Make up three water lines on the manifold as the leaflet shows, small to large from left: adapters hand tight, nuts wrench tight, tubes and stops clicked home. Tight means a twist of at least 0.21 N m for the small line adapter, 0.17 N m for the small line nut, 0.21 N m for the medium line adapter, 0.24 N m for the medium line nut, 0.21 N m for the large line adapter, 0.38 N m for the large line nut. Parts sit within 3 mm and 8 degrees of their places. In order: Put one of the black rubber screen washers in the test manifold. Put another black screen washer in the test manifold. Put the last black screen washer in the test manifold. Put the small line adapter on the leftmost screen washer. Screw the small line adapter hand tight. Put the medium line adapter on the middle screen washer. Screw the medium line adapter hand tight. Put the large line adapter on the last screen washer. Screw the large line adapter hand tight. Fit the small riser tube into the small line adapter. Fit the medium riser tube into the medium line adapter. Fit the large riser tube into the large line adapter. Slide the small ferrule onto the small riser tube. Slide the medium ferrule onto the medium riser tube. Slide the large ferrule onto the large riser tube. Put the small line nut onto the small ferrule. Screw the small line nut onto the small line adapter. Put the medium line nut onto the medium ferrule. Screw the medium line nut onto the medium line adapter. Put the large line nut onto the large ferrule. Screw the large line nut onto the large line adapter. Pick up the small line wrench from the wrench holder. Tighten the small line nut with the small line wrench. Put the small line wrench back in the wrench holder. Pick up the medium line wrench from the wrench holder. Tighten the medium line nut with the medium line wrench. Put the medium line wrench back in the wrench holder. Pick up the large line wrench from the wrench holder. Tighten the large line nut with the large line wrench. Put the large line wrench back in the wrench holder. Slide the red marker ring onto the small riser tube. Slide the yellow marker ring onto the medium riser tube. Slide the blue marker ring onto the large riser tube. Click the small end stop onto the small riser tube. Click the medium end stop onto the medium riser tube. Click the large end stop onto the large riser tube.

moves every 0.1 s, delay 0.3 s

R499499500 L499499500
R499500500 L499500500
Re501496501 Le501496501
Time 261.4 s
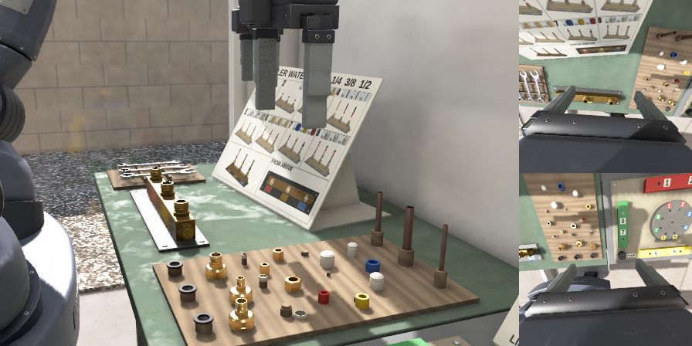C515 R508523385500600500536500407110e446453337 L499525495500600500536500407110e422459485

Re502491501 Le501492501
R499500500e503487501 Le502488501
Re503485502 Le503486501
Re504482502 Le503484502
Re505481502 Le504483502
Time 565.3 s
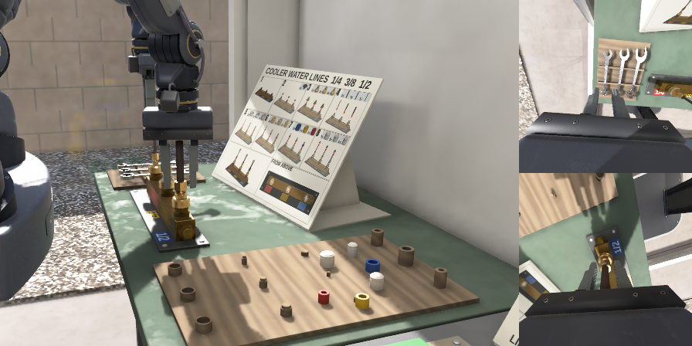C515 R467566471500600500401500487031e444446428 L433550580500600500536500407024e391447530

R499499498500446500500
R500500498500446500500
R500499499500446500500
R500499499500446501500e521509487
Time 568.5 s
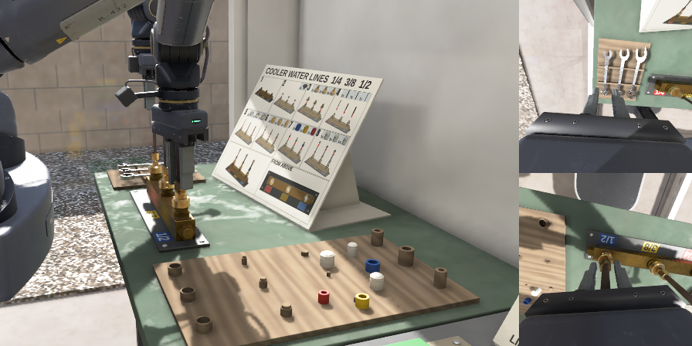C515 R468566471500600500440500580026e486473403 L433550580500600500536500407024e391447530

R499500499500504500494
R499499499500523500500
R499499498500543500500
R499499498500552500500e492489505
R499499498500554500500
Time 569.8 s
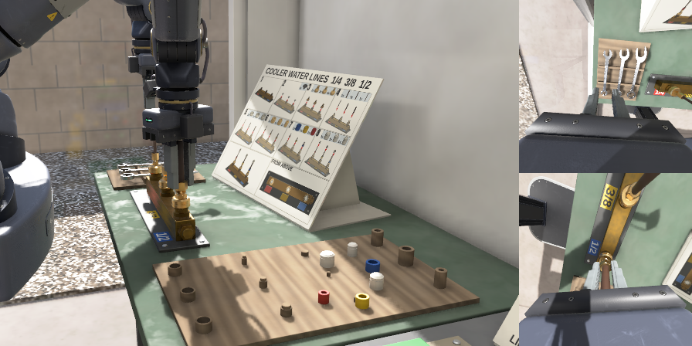C515 R468566471500600500577500563020e477462408 L433550580500600500536500407024e391447530

R499500499500554500500e488491508
R499500499500553500500
R499500499500554500500
R499500499500553500500
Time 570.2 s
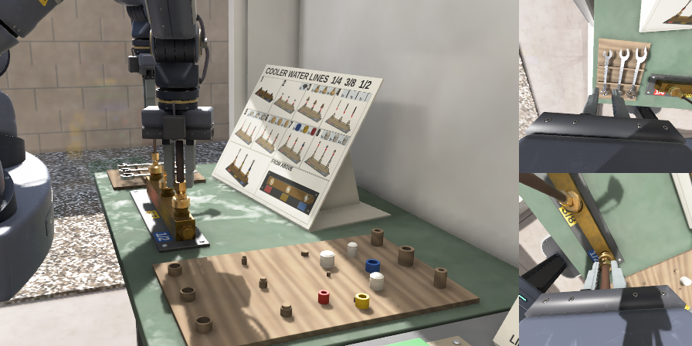C515 R467566471500600500599500486020e471457412 L433550580500600500536500407024e391447530

R499500499500554500500
R499500499500555500500
R499500499500554500500
R499500499500554500500e486495509
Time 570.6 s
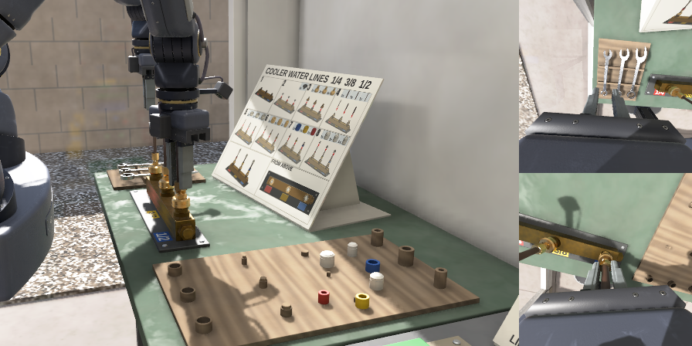C515 R467566471500600500560500420020e464453416 L433550580500600500536500407024e391447531

R499500498500554500500
R499500498500555500500
R499500498500553500500
R499500498500554500500
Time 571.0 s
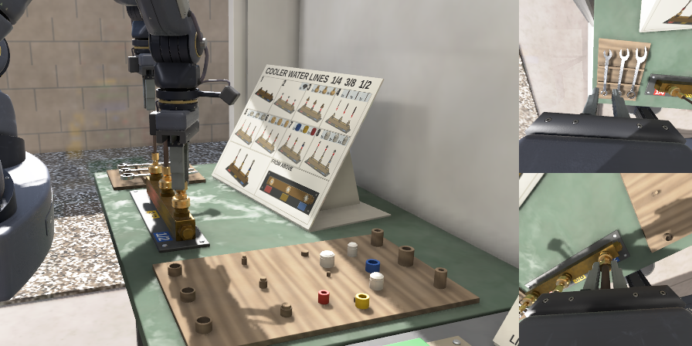C515 R467566471500600500483500401020e457449420 L433550580500600500536500407024e391447530

R499500498500555500500
R499500498500550500515
R499500498500531500511
R499500498500512500500
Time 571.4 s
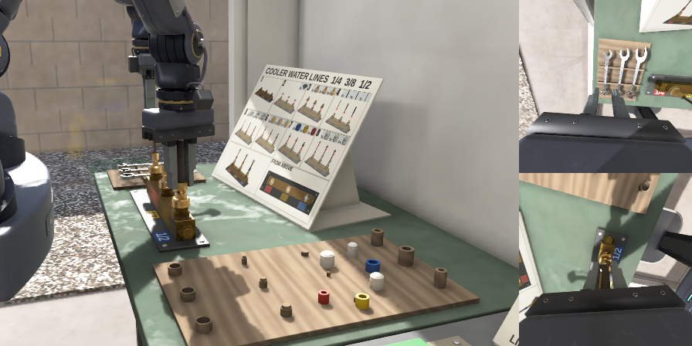C515 R467566471500600500417500445020e449447425 L433550580500600500536500407024e391447530

hold
hold
hold
R500499500500496500500
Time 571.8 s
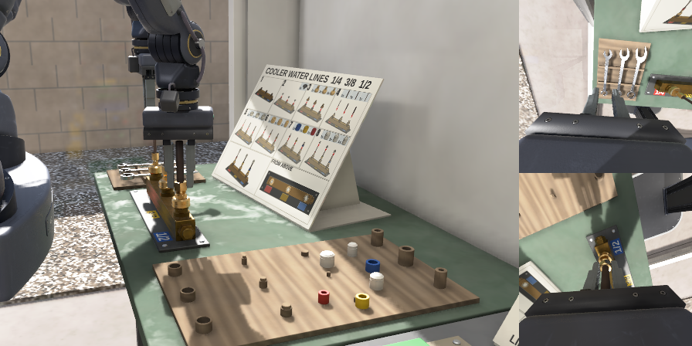C515 R467566471500600500400500490020e444446428 L433550580500600500536500407024e391447530

R500499500500477500500e511501494
R500499499500457500500
R500499498500447500500
R499500498500447500500
